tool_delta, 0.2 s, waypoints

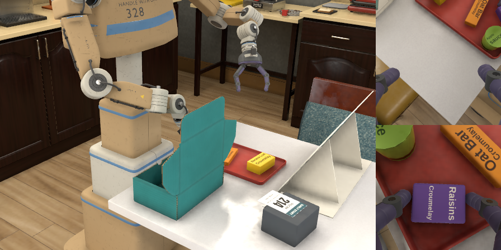R 73 791 1502, 49 85 21, 39 0 -92, 63, tips 0 -41 146, 0 40 147. L 260 625 1711, 6 81 -59, -99 0 -10, 93, tips 0 55 146, 0 -54 147. Base. Camera 816, 1 42 91, 100 -2 0

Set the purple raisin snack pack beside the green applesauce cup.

R500500500500500500481t500506500i500494500 L500500500500500500499t500499500i500500500 B500500500
